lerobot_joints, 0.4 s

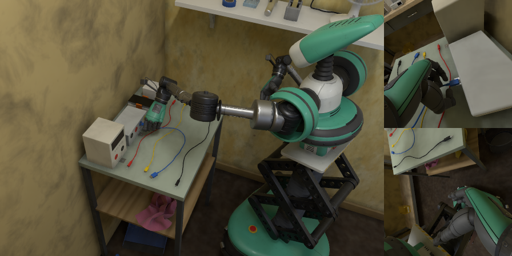R joints 12 20 -8 137 -99 112 -103, 258 -43 923, -72 64 -24, 55 32 -77, 96, tips 15 -12 123, 21 106 124, 4 106 125, -13 107 122, -28 104 102. L joints 106 44 -118 71 -109 95 -26, 584 427 833, 21 13 -97, 51 -86 -1, 9, tips 17 -30 106, 18 -65 108, 6 -43 74, -10 -40 66, -21 -40 59. Torso joints 202. Base. Camera -314 1150 1901, 48 -55 -68, -71 -70 6
{"right_j1.pos": 11.9, "right_j2.pos": 19.9, "right_j3.pos": -7.5, "right_j4.pos": 136.8, "right_j5.pos": -98.9, "right_j6.pos": 112.1, "right_j7.pos": -103.3, "right_grip.pos": 100, "right_thumb_x.pos": 15.0, "right_thumb_y.pos": -12.0, "right_thumb_z.pos": 123.1, "right_index_x.pos": 21.1, "right_index_y.pos": 105.7, "right_index_z.pos": 124.2, "right_middle_x.pos": 4.0, "right_middle_y.pos": 106.4, "right_middle_z.pos": 125.3, "right_ring_x.pos": -12.5, "right_ring_y.pos": 106.7, "right_ring_z.pos": 121.6, "right_little_x.pos": -28.1, "right_little_y.pos": 104.4, "right_little_z.pos": 102.2, "left_j1.pos": 106.3, "left_j2.pos": 43.8, "left_j3.pos": -117.7, "left_j4.pos": 71.4, "left_j5.pos": -108.7, "left_j6.pos": 95.0, "left_j7.pos": -26.1, "left_grip.pos": 9, "left_thumb_x.pos": 17.2, "left_thumb_y.pos": -29.8, "left_thumb_z.pos": 106.2, "left_index_x.pos": 17.5, "left_index_y.pos": -64.6, "left_index_z.pos": 107.7, "left_middle_x.pos": 6.1, "left_middle_y.pos": -43.2, "left_middle_z.pos": 74.0, "left_ring_x.pos": -9.7, "left_ring_y.pos": -40.2, "left_ring_z.pos": 66.1, "left_little_x.pos": -21.2, "left_little_y.pos": -39.7, "left_little_z.pos": 58.7, "t1.pos": 201.6, "forward.pos": 0.0, "left.pos": 0.0, "turn_left.pos": 0.0}

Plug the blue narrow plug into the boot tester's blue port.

{"right_j1.pos": 12.0, "right_j2.pos": 19.9, "right_j3.pos": -7.5, "right_j4.pos": 136.8, "right_j5.pos": -98.9, "right_j6.pos": 112.1, "right_j7.pos": -103.2, "right_grip.pos": 100, "right_thumb_x.pos": 14.9, "right_thumb_y.pos": -12.0, "right_thumb_z.pos": 123.1, "right_index_x.pos": 21.1, "right_index_y.pos": 105.6, "right_index_z.pos": 124.2, "right_middle_x.pos": 3.9, "right_middle_y.pos": 106.3, "right_middle_z.pos": 125.3, "right_ring_x.pos": -12.6, "right_ring_y.pos": 106.7, "right_ring_z.pos": 121.6, "right_little_x.pos": -28.2, "right_little_y.pos": 104.3, "right_little_z.pos": 102.2, "left_j1.pos": 106.2, "left_j2.pos": 43.9, "left_j3.pos": -117.6, "left_j4.pos": 71.7, "left_j5.pos": -108.8, "left_j6.pos": 95.1, "left_j7.pos": -25.1, "left_grip.pos": 3, "left_thumb_x.pos": 17.2, "left_thumb_y.pos": -34.8, "left_thumb_z.pos": 106.2, "left_index_x.pos": 17.5, "left_index_y.pos": -59.6, "left_index_z.pos": 107.7, "left_middle_x.pos": 5.7, "left_middle_y.pos": -43.7, "left_middle_z.pos": 74.0, "left_ring_x.pos": -9.8, "left_ring_y.pos": -40.2, "left_ring_z.pos": 66.2, "left_little_x.pos": -21.2, "left_little_y.pos": -38.7, "left_little_z.pos": 59.5, "t1.pos": 201.6, "forward.pos": 0.1, "left.pos": 0.0, "turn_left.pos": 0.0}
